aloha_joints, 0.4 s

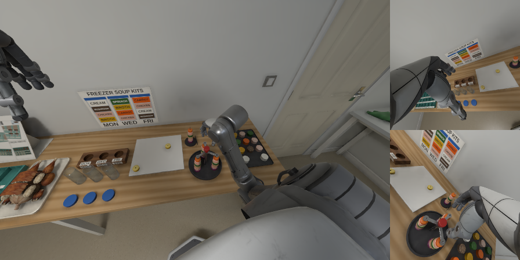R joints 10 17 0 144 14 -116 18, 471 -311 274, 0 0 -100, 100 -2 0, 59, tips 12 13 134, 26 88 136, 7 89 135, -11 44 71. L joints 112 67 -61 114 -87 97 -107, 472 121 636, 0 0 -100, -100 0 0, 104, tips 9 10 133, 25 -112 135, 6 -113 135, -11 -113 131. Torso joints 921. Base. Head -29 44. Camera 126 -38 763, 62 -35 -70, -49 -87 0
[1.953, 1.166, -1.064, 1.983, -1.514, 1.695, -1.869, 1.00, 0.009, 0.010, 0.133, 0.025, -0.112, 0.135, 0.006, -0.113, 0.135, -0.011, -0.113, 0.131, 0.181, 0.298, -0.008, 2.516, 0.240, -2.018, 0.313, 0.57, 0.012, 0.013, 0.134, 0.026, 0.088, 0.136, 0.007, 0.089, 0.135, -0.011, 0.044, 0.071, 0.921, 0.000, 0.000, 0.000, -0.511, 0.776]

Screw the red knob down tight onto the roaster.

[1.954, 1.167, -1.063, 1.983, -1.513, 1.697, -1.870, 1.00, 0.009, 0.010, 0.133, 0.025, -0.112, 0.135, 0.006, -0.113, 0.135, -0.011, -0.113, 0.131, 0.274, 0.521, -0.059, 2.510, 0.450, -2.018, 0.561, 0.57, 0.013, 0.014, 0.134, 0.026, 0.088, 0.136, 0.007, 0.089, 0.135, -0.011, 0.044, 0.071, 0.921, 0.000, 0.000, 0.000, -0.511, 0.776]
